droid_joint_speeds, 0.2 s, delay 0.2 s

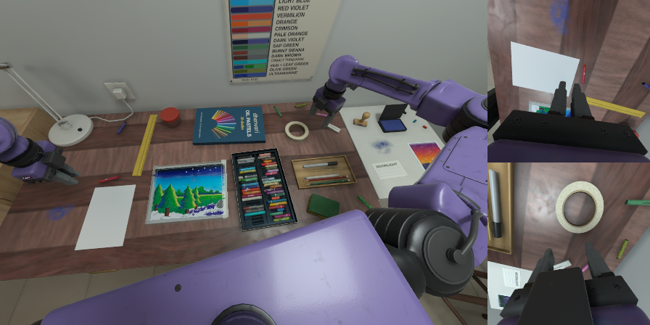R joints 108 69 57 86 -56 -88 -67, 514 -455 80, -1 1 -100, 96 29 0, 62. L joints 108 77 69 104 -54 -104 -40, 474 404 143, 1 0 -100, 99 -15 1, 14. Torso joints 689. Base. Head -17 61. Camera 113 -19 637, 47 -14 -87, -29 -96 0

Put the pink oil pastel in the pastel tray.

[-0.27, -0.46, -0.07, -1.07, 0.50, -0.06, 0.39, 0.34, 0.00, 0.00, 0.00, 0.00, 0.00, 0.00, 0.00, 0.85, 0.000, 0.000, 0.000, 0.00, 0.00, 0.00]
